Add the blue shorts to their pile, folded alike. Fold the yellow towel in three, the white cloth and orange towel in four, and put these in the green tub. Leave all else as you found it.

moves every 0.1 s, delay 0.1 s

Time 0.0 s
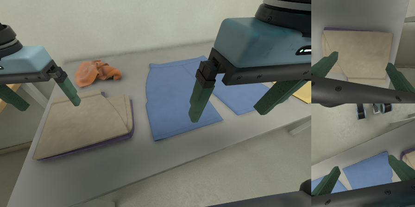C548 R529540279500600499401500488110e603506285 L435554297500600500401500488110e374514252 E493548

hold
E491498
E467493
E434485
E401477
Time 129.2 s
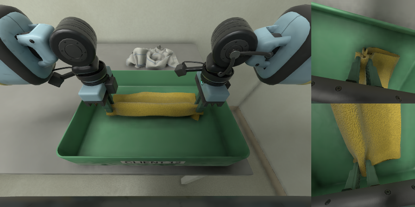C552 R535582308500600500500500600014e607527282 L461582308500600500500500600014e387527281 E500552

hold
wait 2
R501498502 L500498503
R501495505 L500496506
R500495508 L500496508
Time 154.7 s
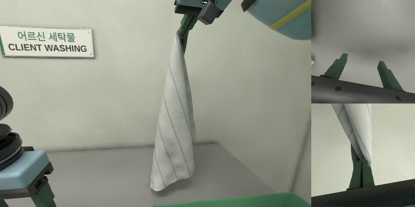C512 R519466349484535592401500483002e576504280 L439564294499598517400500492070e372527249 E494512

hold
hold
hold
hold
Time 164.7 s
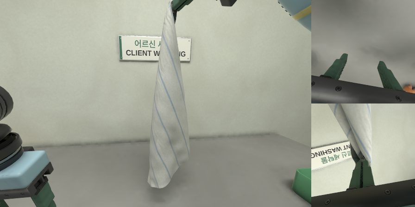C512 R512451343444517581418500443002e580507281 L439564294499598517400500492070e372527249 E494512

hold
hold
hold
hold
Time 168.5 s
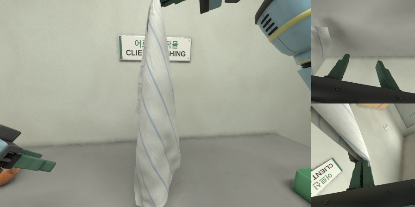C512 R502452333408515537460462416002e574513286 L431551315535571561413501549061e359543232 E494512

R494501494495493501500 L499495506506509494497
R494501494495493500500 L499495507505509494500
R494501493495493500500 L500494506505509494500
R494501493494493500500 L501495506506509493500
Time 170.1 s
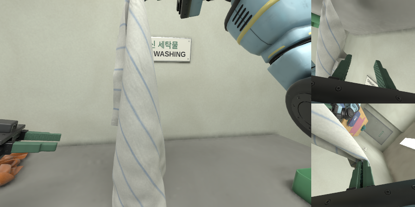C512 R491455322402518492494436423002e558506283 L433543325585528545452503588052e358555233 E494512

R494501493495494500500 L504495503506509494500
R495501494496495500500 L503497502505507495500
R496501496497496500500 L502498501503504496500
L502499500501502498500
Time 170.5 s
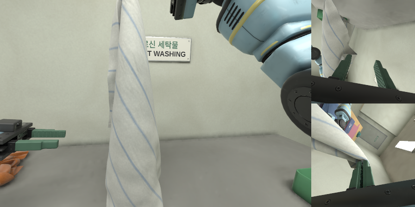C512 R488455319403517483500431428002e555504281 L434542326591519536463500593052e360558237 E494512

hold
L500500500
hold
hold
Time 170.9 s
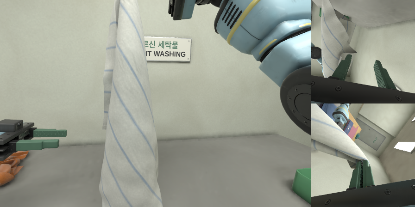C512 R488455319403517482501430428002e555504281 L434541326592517535464500593052e360558237 E494512

hold
E506504
E521514
E535523
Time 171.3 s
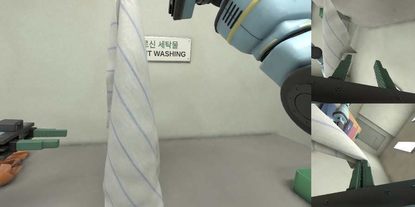C512 R489455319403517483500430428002e555504280 L436541327592517534465500594052e360558239 E495512

E536524
hold
hold
hold
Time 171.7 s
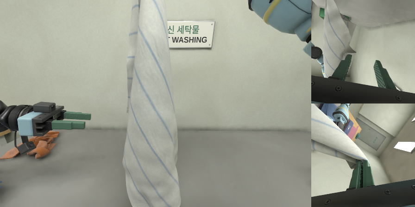C517 R501453319402517496491430429002e562502272 L449539334596517522478500597052e363556257 E503517

hold
hold
hold
hold
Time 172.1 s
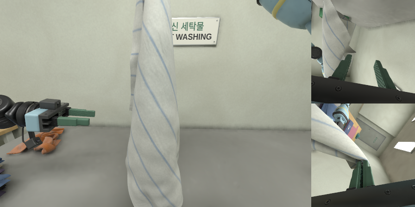C517 R502453319402517496490430429002e562502271 L450539334596517521478500598052e363556258 E503517

hold
hold
hold
hold
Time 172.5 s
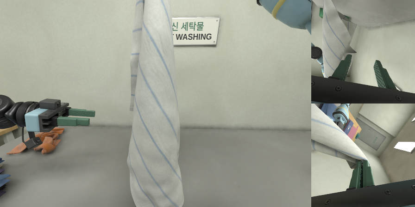C517 R502453319402517496490430429002e562502271 L450539334596517521478500598052e363556258 E503517

hold
hold
hold
hold
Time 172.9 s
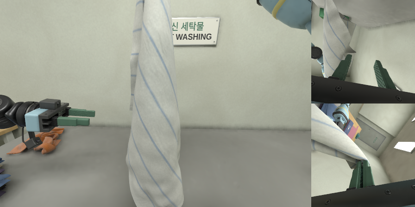C517 R502453319402517496490430429002e562502271 L450539334596517521478500598052e363556258 E503517

hold
hold
hold
hold
L505494497500503499495
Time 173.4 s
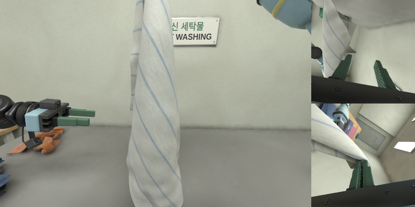C517 R502453319402517496490430429002e562502271 L450539334596517521478500598052e363556258 E503517

L511487493501506497489e506506509
L518481490501508495500e512511517
L523480489500510495494e517514522
L526481490501511495500e521515525
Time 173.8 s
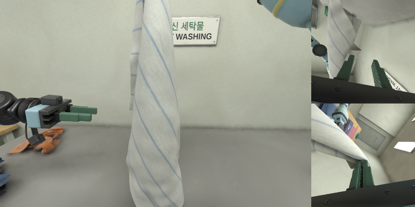C517 R502453319402517496490430429002e562501271 L456533331598512512488500599035e368559264 E503517

L528485493501510495497e521513523
L530488494500508495500e519506520
L531491495500506496500
L526494496500504498500
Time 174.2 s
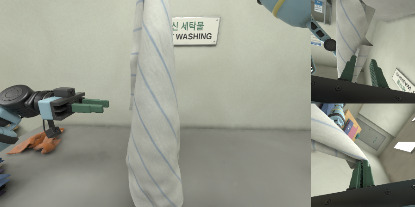C517 R502453319402517496490430429002e562501271 L468527328600505499501500600032e377562273 E503517

L519498498500503499500
L510499499
L503500500
hold
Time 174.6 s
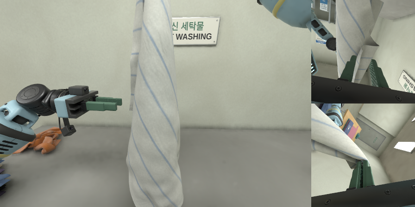C517 R502453319402517496490430429002e562501271 L475525327600504495505500600032e380563276 E503517

hold
hold
L504500500
L510501499
L515501499
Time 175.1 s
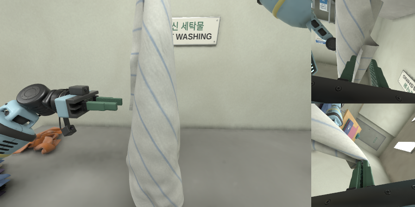C517 R502453319402517496490430429002e562501271 L477526327600504495505500600032e380563276 E503517

L518500499
L520500498
L519501498
L515501499
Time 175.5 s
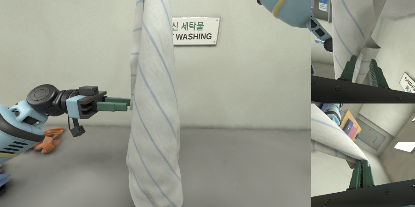C517 R502453319402517496490430429002e562501271 L484526326600504495505500600032e384563279 E503517

L510500500
L505500500
hold
L500500500
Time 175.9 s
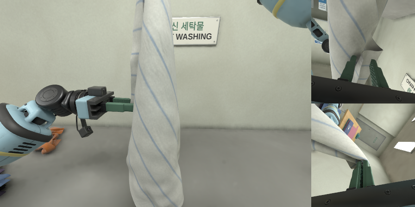C517 R502453319402517496490430429002e562501271 L488526326600504495505500600032e386563280 E503517

L500500500500500500468
hold
hold
hold
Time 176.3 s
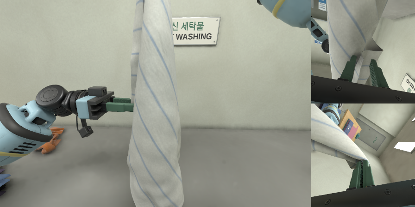C517 R502453319402517496490430429002e562501271 L488526326600504495505500600032e386563280 E503517

hold
hold
hold
hold
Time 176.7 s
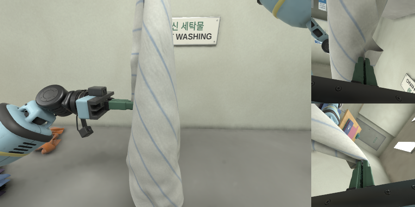C517 R502453319402517496490430429002e562501271 L488526326600504495505500600002e386563280 E503517

hold
hold
hold
hold
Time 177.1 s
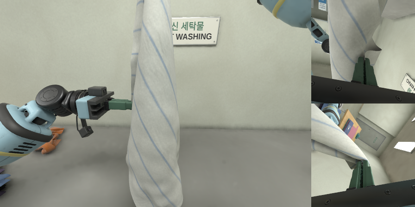C517 R502453319402517496490430429002e562501271 L488526326600504495505500600002e386563280 E503517

hold
hold
hold
hold
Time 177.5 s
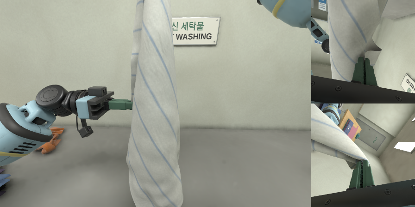C517 R502453319402517496490430429002e562501271 L488526326600504495505500600002e386563280 E503517

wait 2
R504500501501502499500 L497497501502499502500
R509500502503504498500 L494494502504498505500
R514501504505507496500 L492490502506497508500
R517502505506509495500 L491488503507496510500
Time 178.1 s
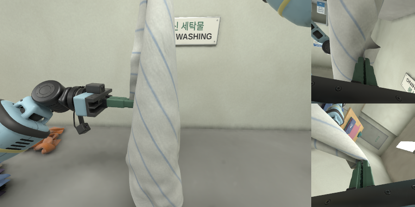C517 R505453320402521503484434427002e565502272 L485524326599510498502495600002e385559280 E503517

R518502505507509495500 L489487504508496511500
R517502505507509495500 L489488504508496511500
R516503506507509495500 L489487505508496510500
R516503506507509495500 L490487505508496510500
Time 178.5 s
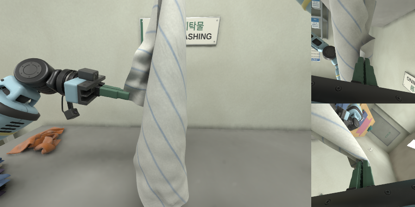C517 R513454323406527519469443424002e573504272 L481518328596526506498483599002e384549280 E503517

R516503506507509495500 L491488505508496511500
R516503505507509495500 L491487505508496511500
R514504506507509495500 L492487504508496511500e501477497
R513504506507509495500 L493487505508496510500e502477497
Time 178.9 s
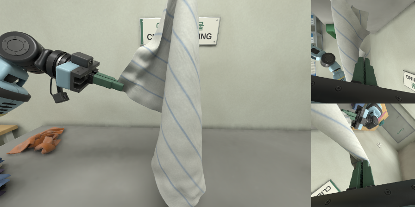C517 R519456325411531534455454424002e580507272 L477513331591540515497471596002e385540279 E503517

R512504506507509494500 L493487505508496510500
R512504506506509494500 L493488505507495511500
R511503506506509495500 L494487505508495510500
R510504506506510494500 L495487505508495510500
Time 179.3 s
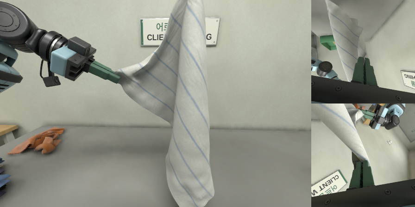C517 R524458328420535548441466427002e585508271 L474508333582550526496460591002e387532279 E503517

R509505507504509493500 L496487505508494509500
R509504506503509493500 L496487505508492509500
R509505507503509492500 L495487506508492509500
R509505507503510492500 L496486506508492508500
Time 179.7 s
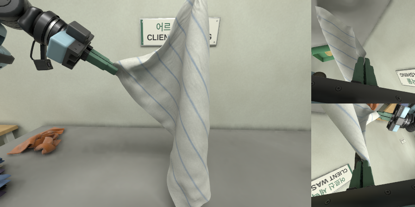C517 R529460331433540562427478435002e587507270 L472501336570557542493447584002e389524277 E503517

R509505506503509492500 L496487506508492508500
R509506506503509493500 L496487506508492509500
R508507507503509493500 L496487506508492509500
R508507508503510492500 L496487506508493508500
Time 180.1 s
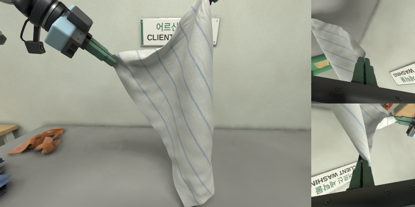C517 R532463334445544571418488444002e589506268 L470496338559560555491437577002e392517276 E503517

R507506507503510492500 L496487506508493508500e510490500
R507507506503509492500 L496486506508492508500e514493504
R507508507503509492500 L497486507508492509500e516493505
R508507508503509493500 L497486507508492509500e515494505
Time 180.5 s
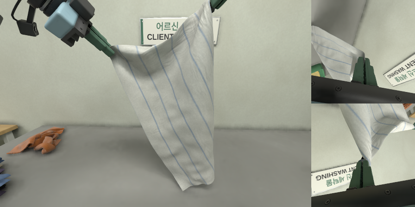C517 R535465336461546580410501456002e589505267 L469490340545559567491428569002e397513277 E503517

R506507507503509493500 L497487507508492509500e514493504
R506508507502509492500 L497487507508492508500
R505509507502510492500 L498487507508492508500
R505509507503510492500 L498487507508492508500e512492500
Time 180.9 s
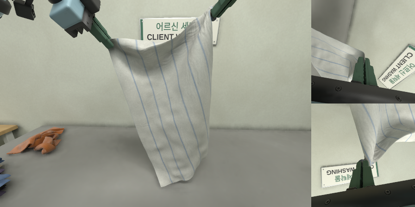C517 R538469340478547585406512469002e589504267 L468484344529555579494419559002e402510277 E503517

R504508507503509492500 L498487507508493509500e515495503
R504509508503509493500 L499486507508493509500
R503509508503509493500 L499486507508492508500
R503509508503509493500 L499487507508492508500
